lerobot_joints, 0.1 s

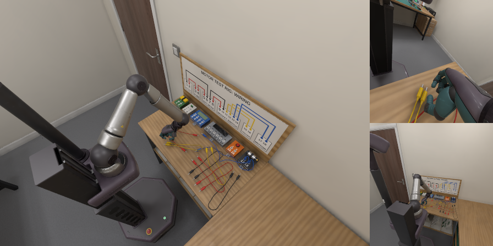R joints -21 61 -26 97 -128 -71 19, 403 71 864, -12 -9 -99, -60 80 0, 10, tips 17 29 107, 18 65 108, 6 44 74, -10 40 66, -22 39 59. Torso joints 778. Base. Camera 174 -523 1862, 33 50 -80, 78 -62 -7
{"j1.pos": -21.0, "j2.pos": 61.5, "j3.pos": -26.4, "j4.pos": 96.8, "j5.pos": -128.4, "j6.pos": -70.9, "j7.pos": 19.3, "grip.pos": 11, "thumb_x.pos": 17.3, "thumb_y.pos": 29.1, "thumb_z.pos": 106.6, "index_x.pos": 17.6, "index_y.pos": 65.0, "index_z.pos": 108.2, "middle_x.pos": 6.3, "middle_y.pos": 43.6, "middle_z.pos": 73.9, "ring_x.pos": -9.6, "ring_y.pos": 40.4, "ring_z.pos": 65.9, "little_x.pos": -21.7, "little_y.pos": 39.2, "little_z.pos": 59.3, "t1.pos": 778.0, "forward.pos": 0.0, "left.pos": 0.0, "turn_left.pos": 0.0}

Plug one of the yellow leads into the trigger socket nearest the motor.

{"j1.pos": -21.5, "j2.pos": 61.7, "j3.pos": -26.1, "j4.pos": 96.5, "j5.pos": -129.4, "j6.pos": -70.5, "j7.pos": 17.2, "grip.pos": 11, "thumb_x.pos": 17.3, "thumb_y.pos": 29.0, "thumb_z.pos": 106.8, "index_x.pos": 17.6, "index_y.pos": 64.9, "index_z.pos": 108.1, "middle_x.pos": 6.3, "middle_y.pos": 43.7, "middle_z.pos": 74.0, "ring_x.pos": -9.6, "ring_y.pos": 40.5, "ring_z.pos": 65.9, "little_x.pos": -21.6, "little_y.pos": 39.1, "little_z.pos": 59.3, "t1.pos": 778.1, "forward.pos": 0.0, "left.pos": 0.0, "turn_left.pos": 0.0}
